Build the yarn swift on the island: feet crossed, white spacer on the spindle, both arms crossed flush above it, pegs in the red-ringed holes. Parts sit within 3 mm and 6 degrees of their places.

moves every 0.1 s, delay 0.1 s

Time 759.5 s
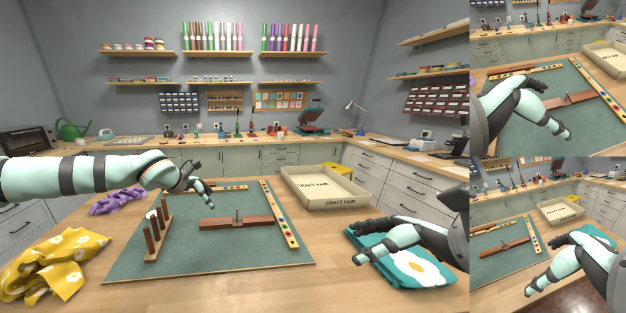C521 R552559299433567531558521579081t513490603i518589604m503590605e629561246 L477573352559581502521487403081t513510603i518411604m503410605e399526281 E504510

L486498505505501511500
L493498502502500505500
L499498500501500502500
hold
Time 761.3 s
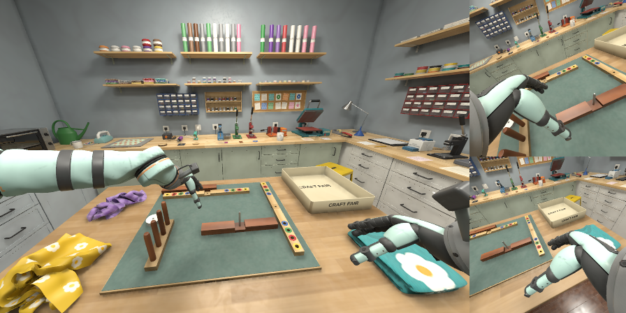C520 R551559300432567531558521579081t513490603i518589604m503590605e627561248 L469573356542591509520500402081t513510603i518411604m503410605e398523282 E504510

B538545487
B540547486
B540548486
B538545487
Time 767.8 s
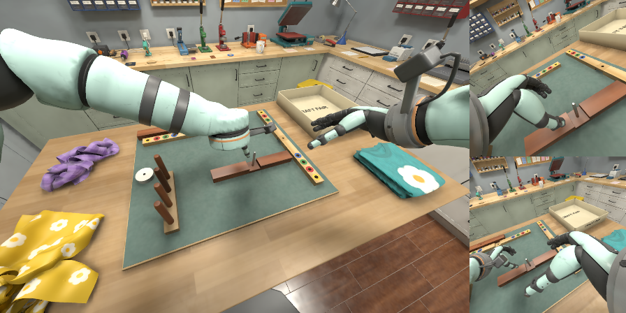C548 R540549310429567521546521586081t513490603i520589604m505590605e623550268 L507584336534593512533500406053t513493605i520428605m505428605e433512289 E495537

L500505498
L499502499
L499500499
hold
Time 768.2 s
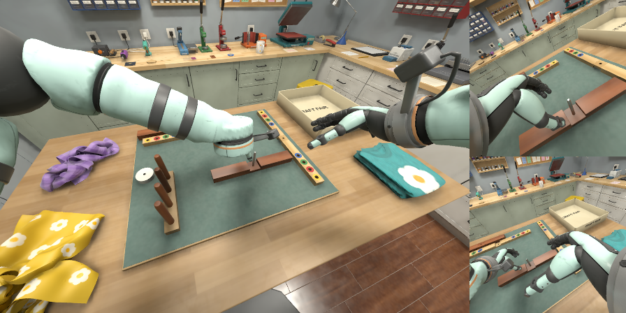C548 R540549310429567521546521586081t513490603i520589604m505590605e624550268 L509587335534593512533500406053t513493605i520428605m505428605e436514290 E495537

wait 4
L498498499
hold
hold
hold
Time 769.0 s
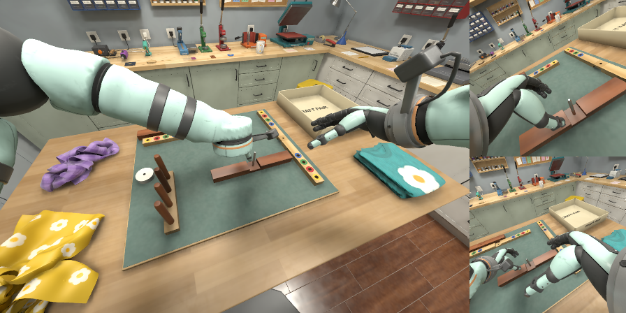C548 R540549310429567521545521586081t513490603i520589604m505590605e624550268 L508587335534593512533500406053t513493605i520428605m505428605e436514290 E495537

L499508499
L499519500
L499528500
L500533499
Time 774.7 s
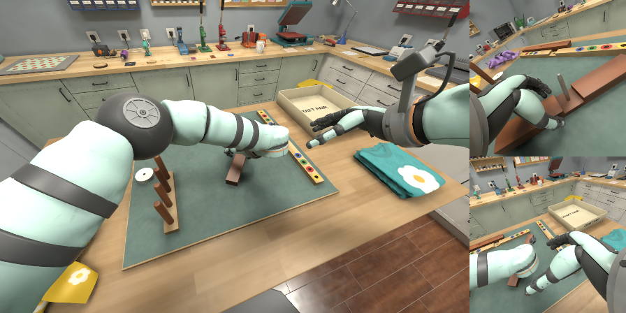C548 R539549310430568521547522585080t513493604i520584605m505586605e623549269 L505604347510593535596500473052t513493605i520428605m505428605e466533292 E495537

R495502504494507497500t500505500i500496500m500495500 L494470500500501500500t500499500
R494502505494508496500t500504500i500497500m500496500 L479477507500506500500t500495500i500502500m500502500
R493503505493508495500t500506501 L464487516500512499500t500498500
R492503506493509495500t500502500 L455495521500515499500t500495500i500503500m500503500
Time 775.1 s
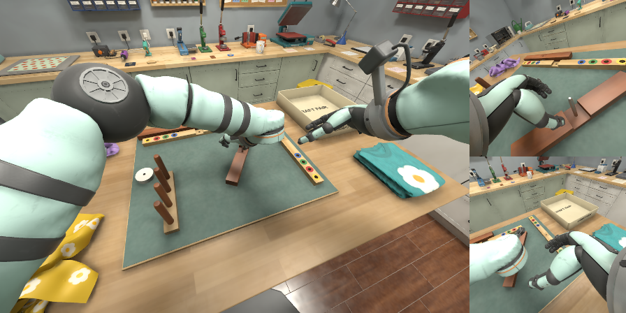C548 R537551312436574522557527577063t513501605i520576605m505577605e619543274 L499594350512593534594500467049t513491605i520429605m505429605e460524292 E495537

R491504507494509495500t500506500i500497500m500497500 L453500521500515500500t500501500i500501500m500501500e449502506
R492504507494510494500t500514499i500493500m500493499 L453501521500515500500e451504503
R493504506495510493500t500501500i500499500m500499500 L454501521500516500500i500499500m500499500e454503499
R492504506496510493500t500495500i500503500m500503500e481479514 L454501521500516500500e453507496
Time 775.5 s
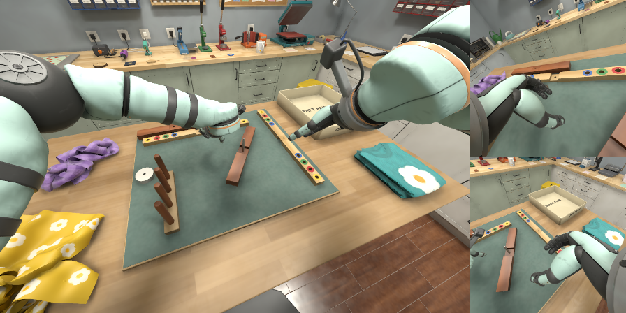C548 R535553316446581522570529565048t513511605i520571605m505572605e612536282 L479594359520593530584499445047t513491605i520431605m505431605e438522293 E495537

R492504506497510493500e480476512 L453500521501515500500
R492504506498510492500m500502500e478478511 L453501521501515500500
R492504506500510491500e476478511 L453501521500515500500
R492504506501510491500e474478510 L454501521500515500500
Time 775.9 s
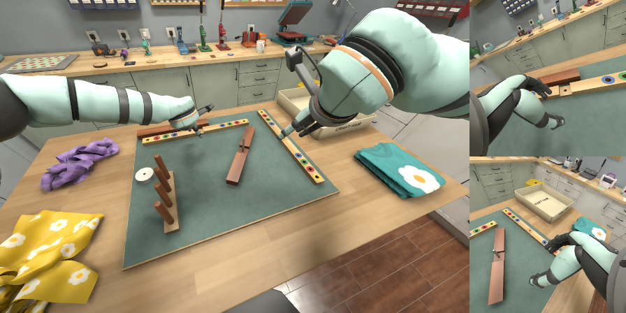C548 R532556319460588526582522552059t513504605i520575605m505576605e603526287 L459595369527593524568500427049t513491605i520430605m505430605e418525290 E495537

R492504506501509491500e475480509 L454500522501515499500
R493504505501508492500e474481507 L454501522501516499500
R494504505502507492500e476482505 L455500521501515500500
R495503503502506493500e481486504 L458500519501514500500
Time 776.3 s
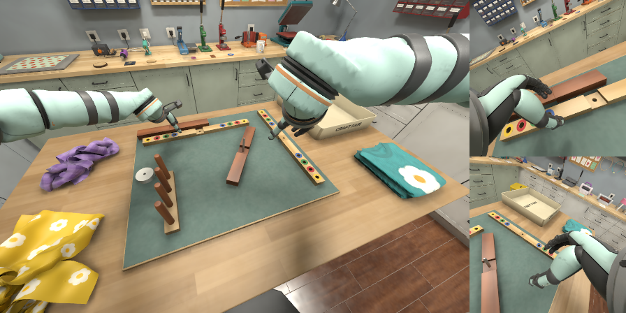C548 R530559322476591532591510541060t513504605i520575605m505576605e593517291 L439596379532593517549499413049t513491605i520430605m505430605e406532286 E495537

R497501502502504495500e484491503 L464501517501513500500
R498500501501503497500 L476504511501509500500
R499501500501502498500 L488507505501505500500
R500500500501501498500e492494500 L496506501
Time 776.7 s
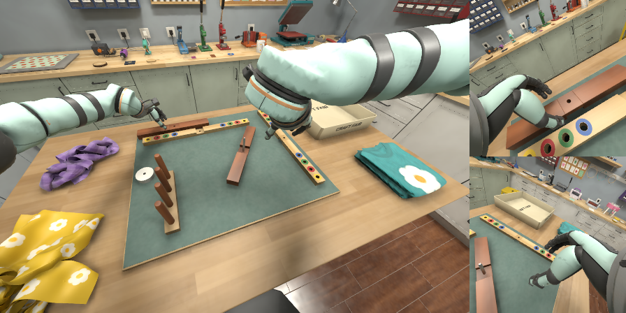C548 R528560324485592536594502535060t513504605i520575605m505576605e586511292 L426598385535593512534499406049t513491605i520430605m505430605e403541286 E495537

Re496495499 L499504499
L501501498500500501500
R500499499500500500500e498497499
hold
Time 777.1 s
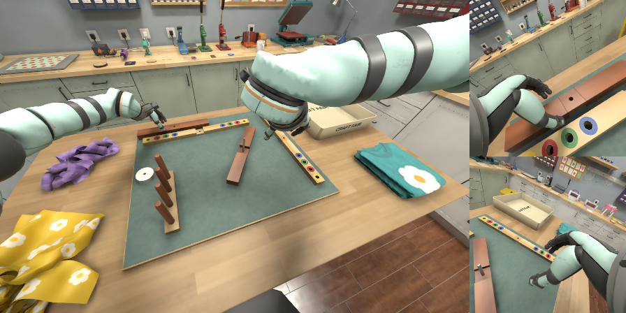C548 R528560324486592536594500534060t513504605i520575605m505576605e584509292 L425600386535593512533500406049t513491605i520430605m505430605e403543287 E495537

R500499499
hold
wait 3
R501498498
R501497498 L503498498
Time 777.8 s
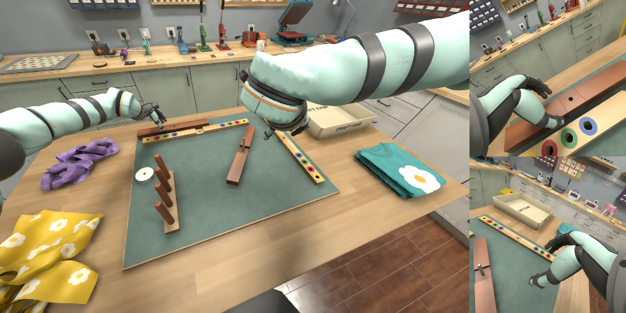C548 R528560324486592536594500534060t513504605i520575605m505576605e583508291 L425600386535593512533500406049t513491605i520430605m505430605e403543287 E495537

hold
hold
L501500499
L502502501
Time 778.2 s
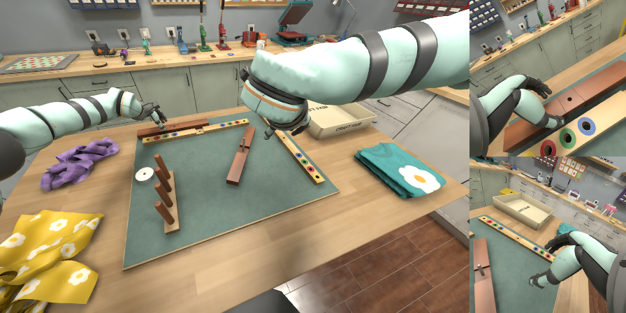C548 R528560324486592536594500534060t513504605i520575605m505576605e583508291 L425600386535593512533500406049t513491605i520430605m505430605e403543287 E495537

L501503501
L501504500
L500503499
L500501499
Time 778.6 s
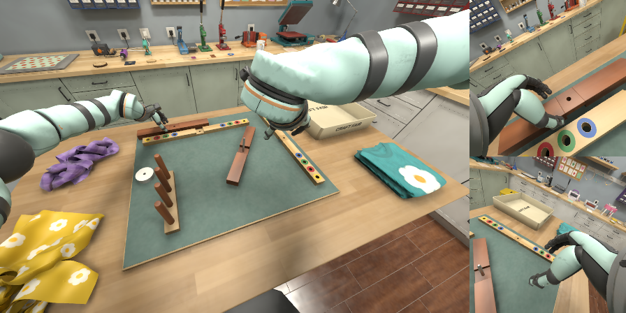C548 R528560324486592536594500534060t513504605i520575605m505576605e583508291 L425603387535593512533500406049t513491605i520430605m505430605e405545288 E495537

L500501499
L501502499
L501503499
L501504499
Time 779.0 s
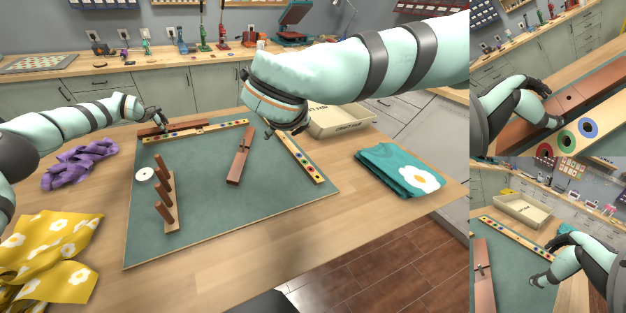C548 R528560324486592536594500534060t513504605i520575605m505576605e583508291 L425604387535593512533500406049t513491605i520430605m505430605e405546288 E495537

L500503498
L500503498t500497500i500503500m500503500
Lt500495500i500505500m500505500
L501500498i500505500m500505500
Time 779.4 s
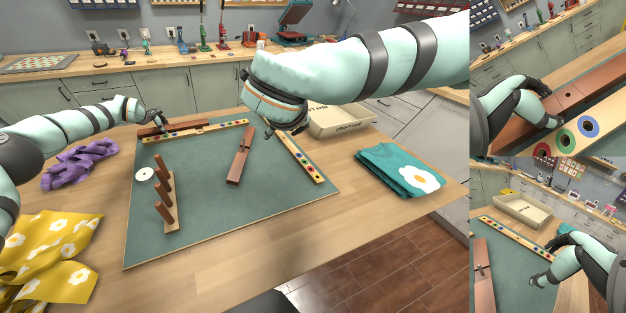C548 R528560324486592536594500534060t513504605i520575605m505576605e583508291 L425607388535593512533500406047t513491605i520431605m505431605e406548288 E495537

Lt500501500i500505500m500505500
Lt500502500i500505500m500505500
Li500505500m500505500
Li500505500m500505500
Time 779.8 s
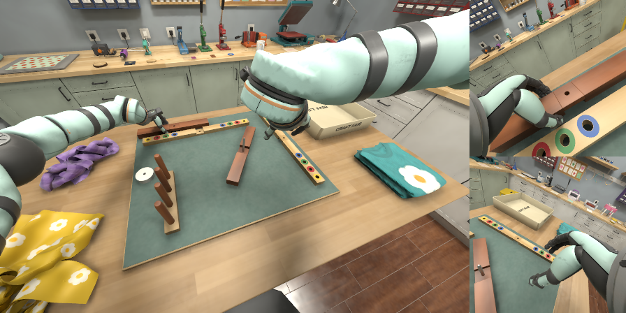C548 R528560324486592536594500534060t513504605i520575605m505576605e583508291 L425607388535593512533500406040t513490605i520438605m505437605e406548288 E495537

Li500505500m500499500
Lt500493499i500503499m500503499
Lt501478497i499508498m500509497
Lt503466491i498514496m499515494
Lt503463488i498517494m499516493
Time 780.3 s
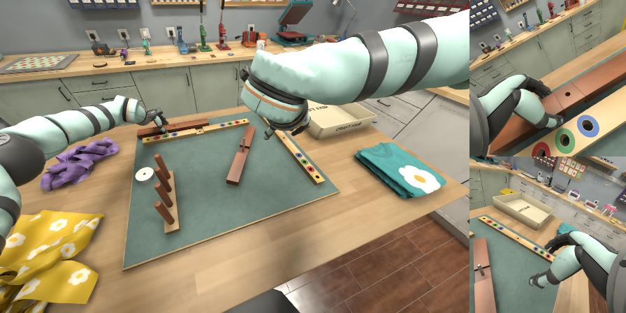C548 R528560324486592536594500534060t513504605i520575605m505576605e583508291 L425607388535593512533500406036t513489604i520441605m505440605e406548288 E495537

Lt504463488i498520494m499519493
L501497497
L501492497501500497500
L500487498502500494500t503463487
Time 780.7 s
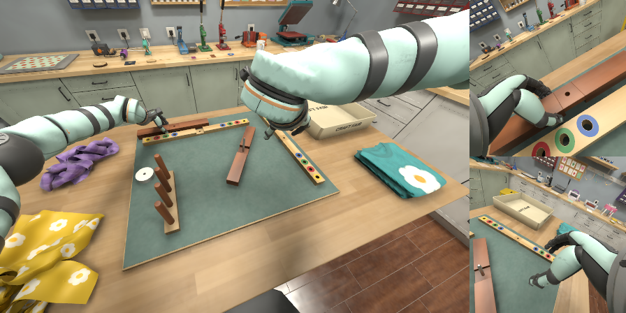C548 R528560324486592536594500534060t513504605i520575605m505576605e583508291 L425606387535593512533500406034t513488605i520442605m505441605e406548288 E495537

L499486498502500494500
L500488497502500496500
L500491497502500497500
L501494498501500498500
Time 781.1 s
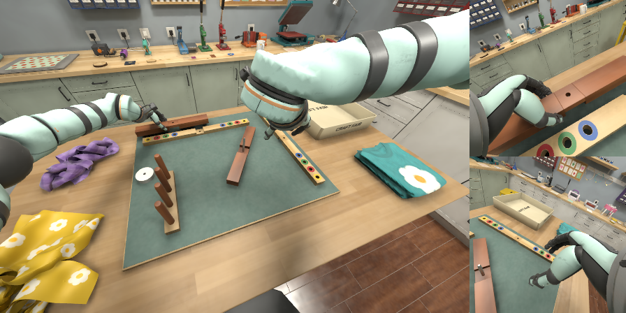C548 R528560324486592536594500534060t513504605i520575605m505576605e583508291 L425602387542589515533500406034t512488605i520442606m505441605e403547287 E495537

hold
hold
hold
L503489496500501500500
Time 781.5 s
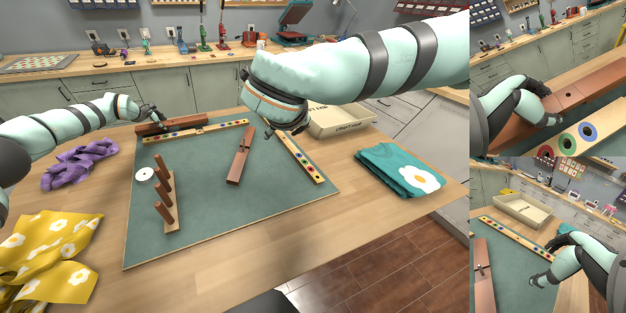C548 R528560324486592536594500534060t513504605i520575605m505576605e583508291 L425601387543589515533500406034t512488605i520442606m505441605e402547286 E495537

L508481495500502500500
L519480491500504500500
L531484486500507500500
L538486483500509500500
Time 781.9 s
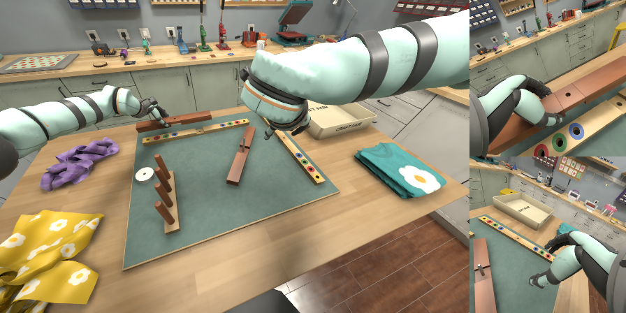C548 R528560324486592536594500534060t513504605i520575605m505576605e583508291 L431595385544589513528500404034t512488605i520442606m505441605e402543285 E495537

L539488483500509500500
L540489483500509499500
L541489483500510499500
L540489483500510500500
